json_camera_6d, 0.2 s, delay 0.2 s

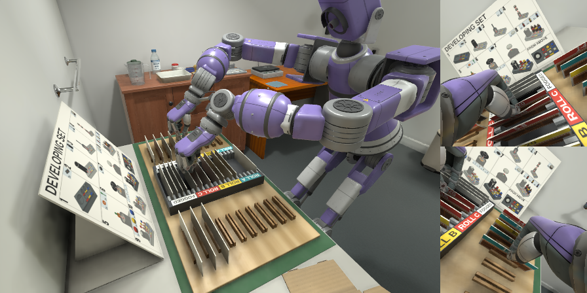R -146 -36 869, 0 85 53, -89 23 -38, 0, tips 15 39 125, 17 53 126, 6 43 74, -10 40 66. L -96 69 690, -9 87 49, 85 -20 49, 0, tips 15 -38 124, 16 -56 126, 7 -45 63, -10 -43 56. Base. Camera 1348, 0 -85 -52
{"right": {"position": [-0.146, -0.036, 0.869], "rotation": [0.448, 0.472, -0.760, -0.894, 0.232, -0.383], "gripper": 0.000, "thumb": [0.015, 0.039, 0.125], "index": [0.017, 0.053, 0.126], "middle": [0.006, 0.043, 0.074], "ring": [-0.010, 0.040, 0.066]}, "left": {"position": [-0.096, 0.069, 0.690], "rotation": [-0.522, -0.460, 0.718, 0.848, -0.197, 0.491], "gripper": 0.000, "thumb": [0.015, -0.038, 0.124], "index": [0.016, -0.056, 0.126], "middle": [0.007, -0.045, 0.063], "ring": [-0.010, -0.043, 0.056]}, "base": [0.000, 0.000, 0.000]}

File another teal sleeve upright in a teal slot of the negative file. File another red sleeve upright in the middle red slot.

{"right": {"position": [-0.146, -0.073, 0.846], "rotation": [0.447, 0.472, -0.760, -0.894, 0.232, -0.383], "gripper": 0.000, "thumb": [0.016, 0.050, 0.120], "index": [0.018, 0.043, 0.121], "middle": [0.006, 0.044, 0.070], "ring": [-0.010, 0.040, 0.063]}, "left": {"position": [-0.081, 0.069, 0.646], "rotation": [-0.507, -0.460, 0.729, 0.859, -0.204, 0.469], "gripper": 0.005, "thumb": [0.015, -0.032, 0.124], "index": [0.015, -0.059, 0.125], "middle": [0.006, -0.044, 0.072], "ring": [-0.010, -0.041, 0.064]}, "base": [0.000, 0.000, 0.000]}
